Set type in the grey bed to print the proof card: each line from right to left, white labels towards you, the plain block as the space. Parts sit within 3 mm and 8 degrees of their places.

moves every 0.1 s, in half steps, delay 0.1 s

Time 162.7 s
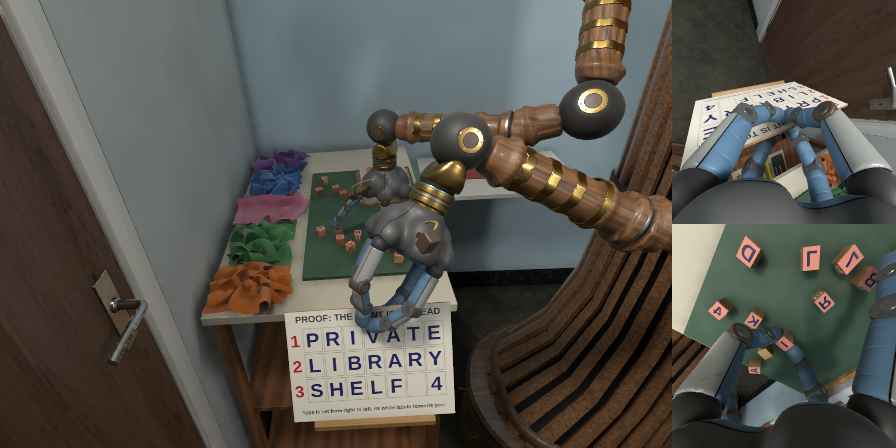C534 R518662484500600500510500600019t500481679i639500663m500519679r361500663e613577444 L501616356450576459440435453004t500512675i511500675m500488676r489499676e633600374

R506466557502470504500 Lt495479485
R507468589503452503500 Lt495479485
R509474612507438501500 Lt495479485
R510486619508434503500 Lt495479485
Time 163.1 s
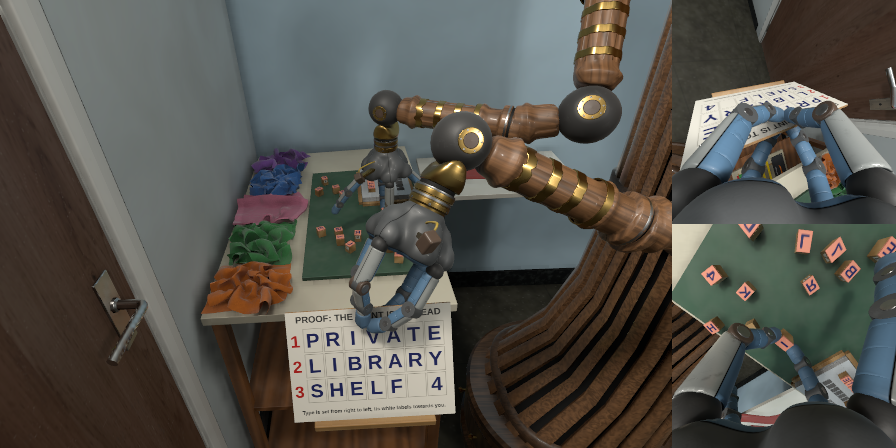C534 R519654495498600502487498599019t500481679i637500665m500519679r362500664e615582452 L501616356450576459440435453004t500512675i511500675m500488676r489499676e633600374

R512494618508436503500 Lt495479485
R512498618509436500500 Lt495479485
R511500616509436500500 Lt495479485
R509500617509436500500 Lt495479485
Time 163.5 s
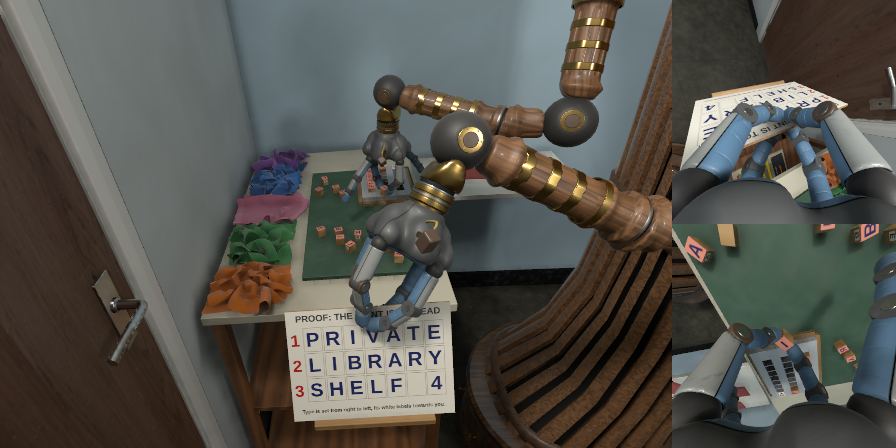C534 R520652521494600507440491580019t500481679i637500665m500519679r362500664e619594474 L501616356450576459440435453004t500512675i511500675m500488676r489499676e633600374

R511498616511436500500 Lt495479485
R512500618511436500500 Lt495479485
R511502616513436499500 Lt495479485
R511510611513438499500 Lt495479485
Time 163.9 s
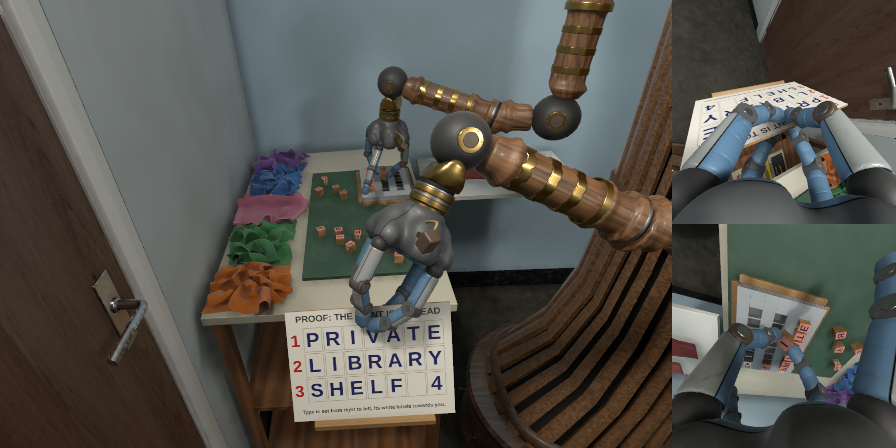C534 R522652547490599511410487541019t500481679i637500665m500519679r362500664e624600500 L501616356450576459440435453004t500512675i511500675m500488676r489499676e633600374

R508516595512446497500 Lt495479485
R506514566510464498500 Lt495479485
R505508535506480499500 Lt495479485
R505504515503492501500 Lt495479485
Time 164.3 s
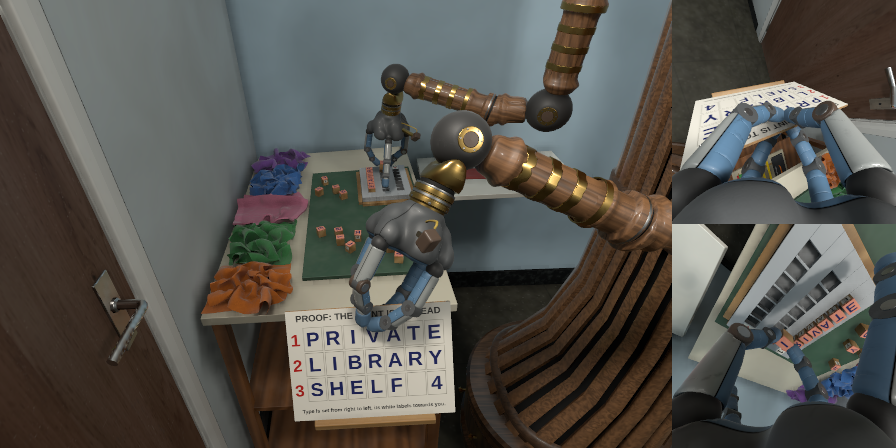C534 R523655568487598515401487501019t500481679i637500665m500519679r362500664e626601514 L502616356450576459440435454004t500512675i511500675m500488676r489499676e633600374

R502500505 Lt495479485
Lt495479485
Lt495479485
Lt495479485
